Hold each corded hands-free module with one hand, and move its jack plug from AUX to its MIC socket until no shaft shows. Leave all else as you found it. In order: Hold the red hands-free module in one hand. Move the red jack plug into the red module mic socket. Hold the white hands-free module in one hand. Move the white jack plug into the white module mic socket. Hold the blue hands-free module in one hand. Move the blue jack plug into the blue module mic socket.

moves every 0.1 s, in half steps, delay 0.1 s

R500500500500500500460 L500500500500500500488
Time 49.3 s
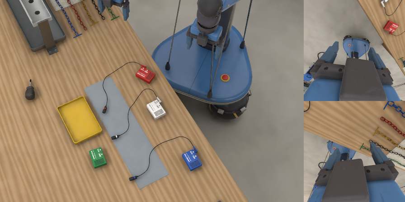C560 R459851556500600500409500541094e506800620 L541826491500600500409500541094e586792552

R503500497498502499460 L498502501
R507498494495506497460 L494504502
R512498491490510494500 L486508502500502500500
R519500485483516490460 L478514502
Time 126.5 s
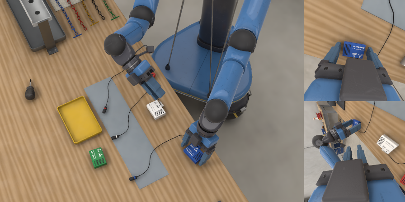C560 R504839452565552444449584520020e486850550 L532871413474594479436500577082e576825499

L500454500
L501424502
L501416502
L501432502
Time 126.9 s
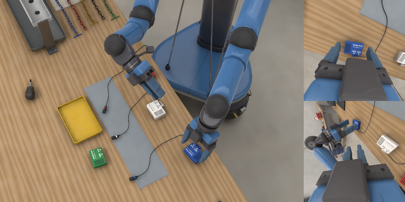C560 R504839452565552444449584520020e486850550 L532861413474594479436500577082e575820499

L501456502
L500482500
hold
hold
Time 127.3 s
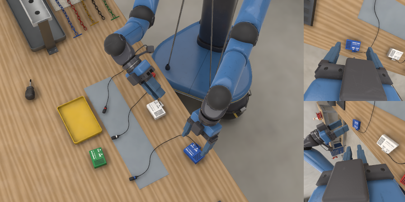C560 R504839452565552444449584520020e486850550 L532851413474594479436500577082e575814498

hold
hold
hold
hold
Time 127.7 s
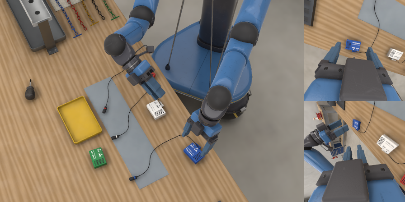C560 R504839452565552444449584520020e486850550 L532851413474594479436500577082e575814498

hold
hold
hold
hold
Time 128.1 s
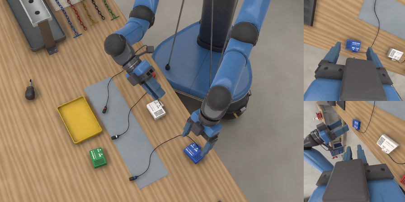C560 R504839452565552444449584520020e486850550 L532851413474594479436500577082e575814498

done
